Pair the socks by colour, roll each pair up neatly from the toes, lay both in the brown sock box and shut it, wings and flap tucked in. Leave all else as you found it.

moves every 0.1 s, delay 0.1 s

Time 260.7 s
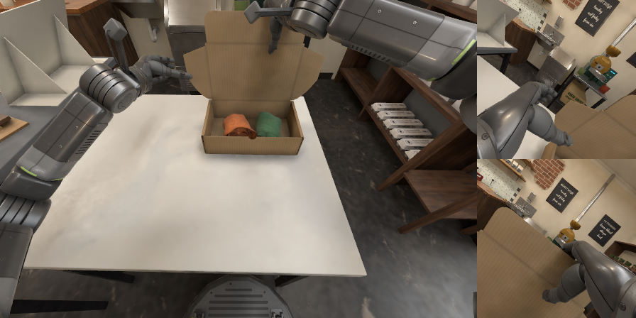C551 R522546393491580559487440579075t515502624i521592625m504592626r488592622l473592608e593533296 L458562381573534559563500422090t515506625i521401625m504401626r487400622l473403606e394583279 E500543

R500507503506500501500
R500502498511500502500
R500501495514500503500
R500502495514500503500l500502499
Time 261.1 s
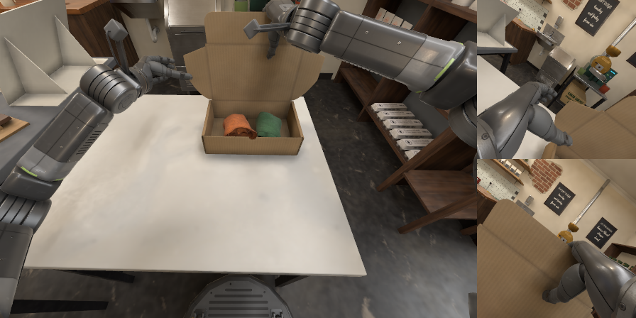C551 R522547394490574567488433573077t515501624i521592625m504592626r488592622l472592608e595538297 L459563381573534559563500422090t515506625i521401625m504401626r487400622l473403606e394583279 E500543

R500503495515500503500
R499504494515500503500t501500500i500503500m500503499r500503500l500504498
R499506493514500504500t502494500i500508500m500508499r500509500l499510496e506523499
R499508493512500504500t503490499i500510500m500513500r500510500l499515492
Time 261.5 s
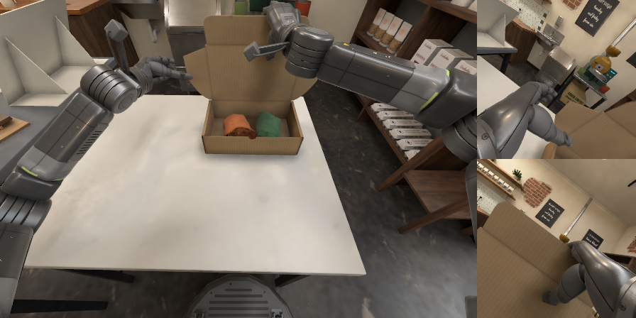C551 R522546392488560579489420559081t513498624i521594625m504594625r488594622l473593608e598545296 L458563381573534559563500422090t515506625i521401625m504401626r487400622l473403606e394583279 E500543

R500512492508501503500t503483495i500515496m500517497r500515497l499520487
R500515490t501480491i500516493m500516495r500517494l500518487
R500519490t500487494m500511495r500512495l500514489
R500522491501500503500t499496497r500507496l500510491
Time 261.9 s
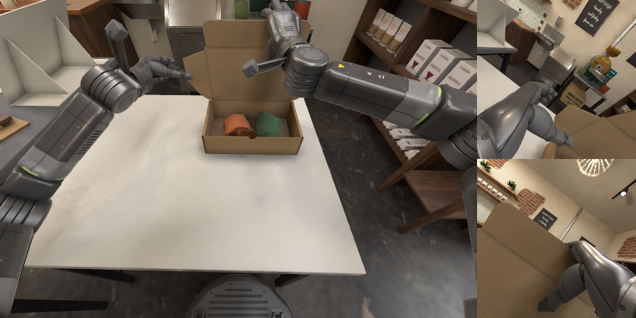C551 R521547388488552584490415551096t516477618i521612621m504613622r487613618l472614595e599549296 L458563381573534559563500422090t515506625i521401625m504401626r487400622l473403606e395583280 E500543

R500525493l500506493
R500529496t500502501m500501499
R500528498l500502497
R500521498t501501500l501501499e503513498
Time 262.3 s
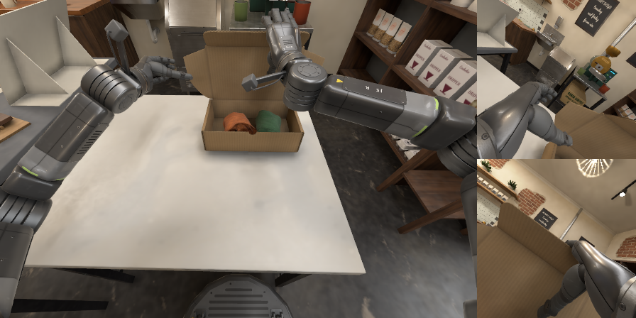C551 R521554384488552584490415551096t516477617i521616618m504616620r487617615l471621589e601554295 L459563381573534559563500422090t515506625i521401625m504401626r487400622l473403606e394583280 E500543

R500517497t499501500l501500500
R500516497l501499500
R500517501t500500501l501497502
R500517504t501500500l501496503
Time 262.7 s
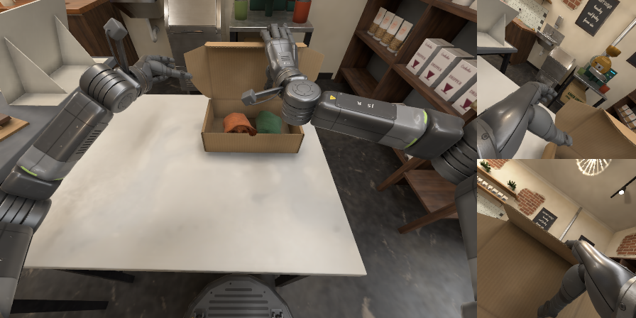C551 R521561384487551585491414551096t515478617i521616618m504617619r487617615l471619589e601557294 L458562381573534559563500422090t515506625i521401625m504401626r487400622l473403606e394583279 E500543

R500517506t499500500l501496504
R500512506t499501500m500497502r500498501l499505495
R500495504t499504502m500499500r500499501e498494502
R500475502497499500500r500501500e500480502
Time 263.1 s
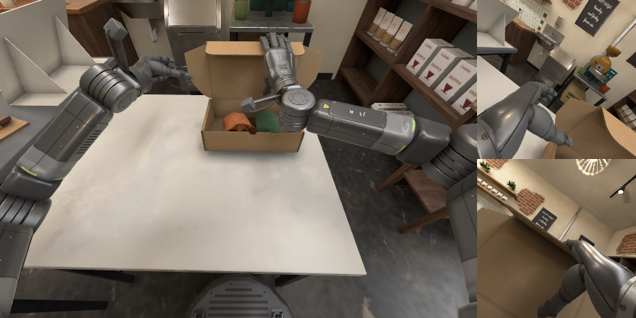C551 R521564386487550585492414550096t515478618i521620616m504618619r487618615l471620589e600559295 L458562381573534559563500422090t515506625i521401625m504401626r487400622l473403606e394583279 E500543

R501460500497500501500l499503497e501473501
R504455498497500502500t500504502e502474499
R514461497497500506500t500507504l500501499e509480494
R526467498496499510500t500502501i500499500r500499500e518487488
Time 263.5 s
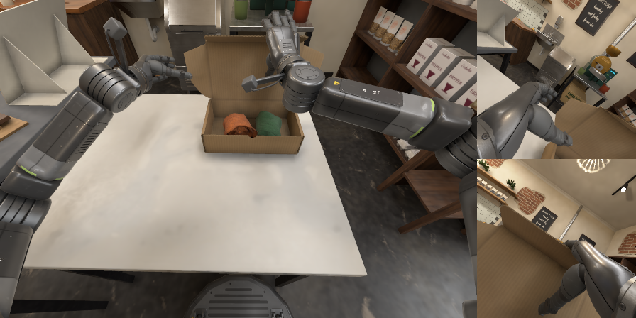C551 R522550385486554583493416554096t515483620i521616618m504617619r487618615l469625584e602548294 L459562380573534559563500422090t515506625i521401625m504401626r487400622l473403606e394583279 E500543

R540478499495499515500t500500499i500494503m500496502r500498501l500499501e527496481
R550484499494498520500t500499499i500498501m500498501r500497502l501498503e531502476
R553491499494498523500t500504502i500494504m500494504r500492505l502494507e532508473
R549495499495498524500i500491505m500490505r500488506l502491509e528511475
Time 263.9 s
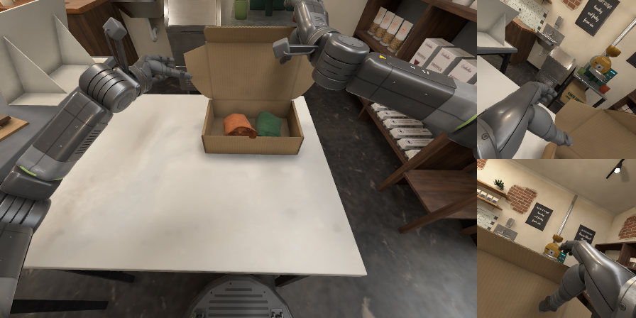C551 R540541385469555578514422561096t515485621i521612620m504614621r487615617l470622587e613549285 L458562381573534559563500422090t515506625i521401625m504401626r487400622l473403606e394583279 E500543

R542501499496498524500i500490505m500489505r500487504l502490510e522515478
R537504500497498524500t500504501i500490503m500489502r500490502l501489509e518517480
R532505500498498525500t500503501i500498501m500497501r500496500l500490508
R529508500497498525500i500497500m500496500r500497500l500490507
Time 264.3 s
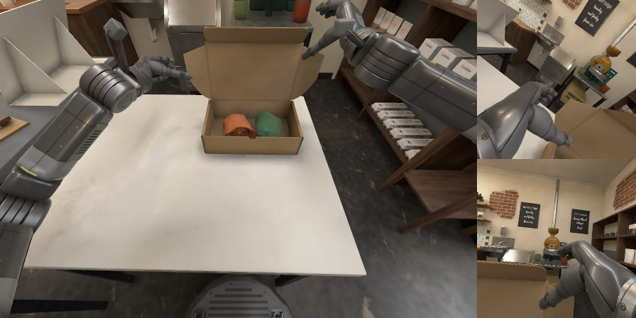C551 R555542386449544574537434565096t515490624i521601625m504601625r487601621l472609599e621555276 L458563381573534559563500422090t515506625i521401625m504401626r487400622l473403606e394583279 E500543

R525510500496498524500i500498500m500498500l500491506
R522512500494499522500r500499500l500496503
R517516499491500520500t500503500l500497502
R513519498488501519500
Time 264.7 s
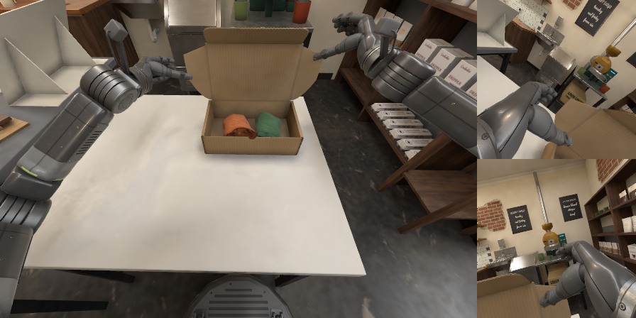C551 R563546386437533570553452570093t515491624i521599625m504599625r488600621l472601604e624561271 L458563381573535559563500422090t515506625i521401625m504401626r487400622l473403606e394583279 E500543

R508523497485502517500
R504526497482502516500e503496497
R502528497481502514500e502492499
R502527497481502513500
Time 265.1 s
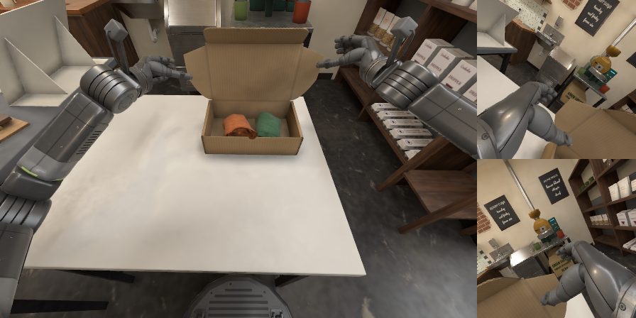C551 R566556385430532565563483576090t515494624i521599625m504599625r488600621l472600605e626560270 L458562381573535559563500422090t515506625i521401625m504401626r487400622l473403606e394583279 E500543

R501516497488502508500
R500506498495501503500
hold
hold
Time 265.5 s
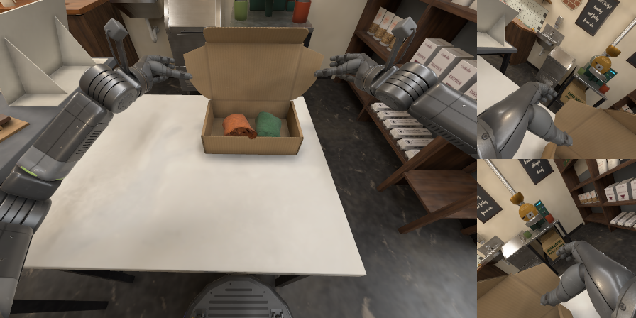C551 R567563384429534561565500576090t515494624i521599625m504599625r488600621l472600605e626560270 L458562381573534559563500422090t515506625i521401625m504401626r487400622l473403606e394583279 E500543

R499498499
hold
hold
R498498499
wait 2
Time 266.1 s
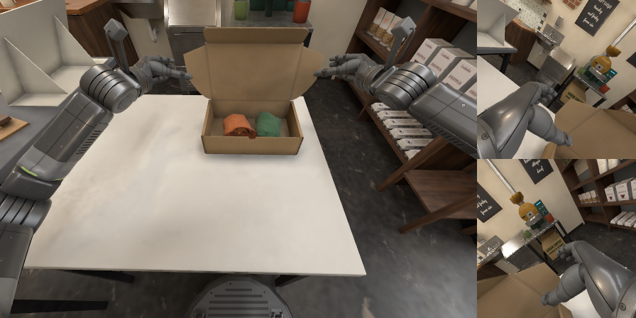C551 R566563384429534561565500576090t515494624i521599625m504599625r488600621l472600605e626560270 L458562381573534559563500422090t515506625i521401625m504401626r487400622l473403606e394583279 E500543

hold
R490499505 L511499508
R480499511 L522499518
R474499515 L528499524
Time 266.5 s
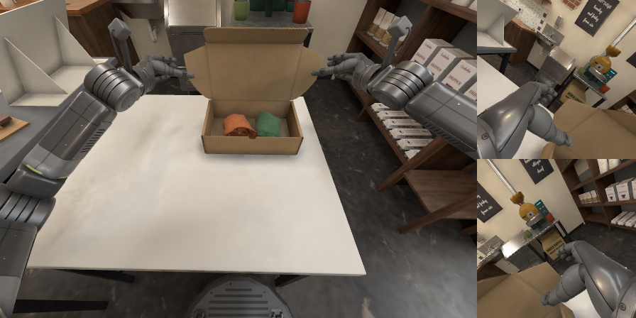C551 R562563387429534561565500576090t515494624i521599625m504599625r488600621l472600605e623560274 L463563384573534559563500422090t515506625i521401625m504401626r487400622l473403606e399583283 E500543

R475499515 L527499523
R476498512 L525498518
R478498509 L522498514e521496515
R480498508e486499514 L519498510
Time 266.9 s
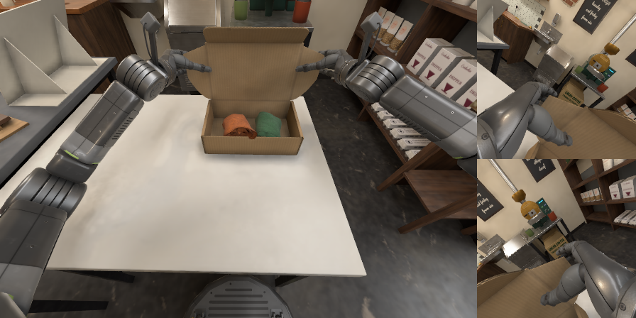C551 R553563392428534561565500576090t515494624i521599625m504599625r488600621l472600605e616562281 L473563392573535559563500422090t515506625i521401625m504401626r487400622l473403606e409582290 E500543

R483498507 L516499507500499500500
R490499502500506500500 L510499501500494500500
R496500496500512500500 L503499497500489500500l499498499
R499499493500515500500 L501498493500486499500l499497499
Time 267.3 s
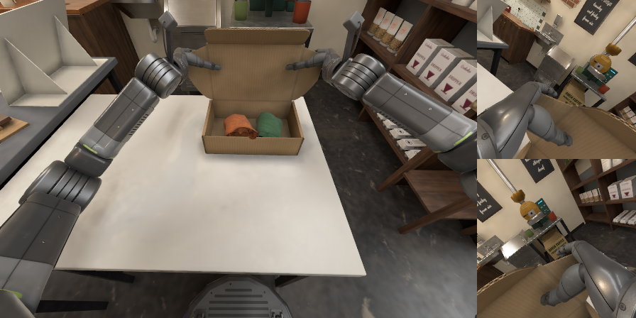C551 R549563394434534567571500571090t515494624i521599625m504599625r488600621l472600605e612563284 L477563394568535564569500427090t515506625i521401625m504401626r487400622l473403606e415583293 E500543

R498498493500515500500 L501498492501484499500
R497498493500515500500 L501499492501484500500l499497498
R496499492500515500500t501499500i500502500m500502500r500502500e488502510 L502499492500485500500t500503500i500497501m500497500r500497500l500497498
R496499490500515501500t501494499i500507499m500507500r500505500l500504498e487501511 L503499490500486500500t500508498i500494499m500493500r500493500l500495497
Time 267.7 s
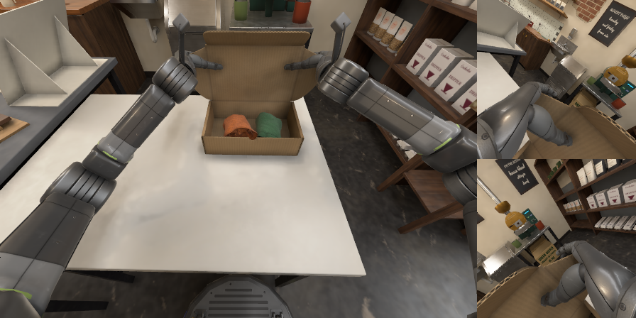C551 R549563391449534579584500554092t514493624i521600625m504600625r487600621l472601604e608565288 L477562392553534577582501443092t515506624i521400625m504400626r487400622l472399604e421585294 E500543

R494498489500513501500t501493499r500505500l500505497e487501510 L504499489500487499500t501508498i500495499l500494497e516500505
R492497487500508500500t502494498r500505500e491501506 L505498487500492499500t501506498i500496499l500495497
R490496485l501501499e497500502 L507497484
R488497483500499500500t501501500 L509498482500501500500t501500500
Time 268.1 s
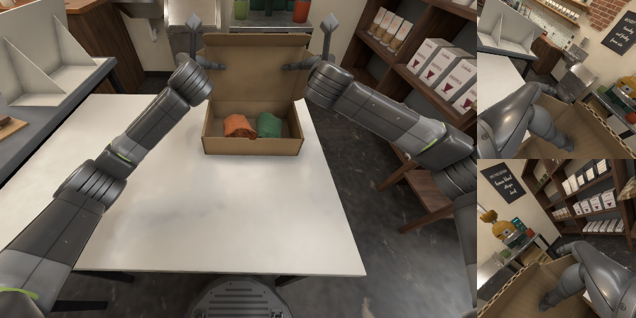C551 R548562387459534584590500544096t516485622i521606624m504606625r487607621l471606601e606565289 L477562388544534583588500453096t515514622i522392623m504393625r487393622l471392600e425585295 E500543

R487496483t500503501 L511498482t500498501i499501500
R487497484l501500500 L512498483500501500500
R485498485500499500500 L514499485i499501500l500501501
R484498488 L515499488i499501500
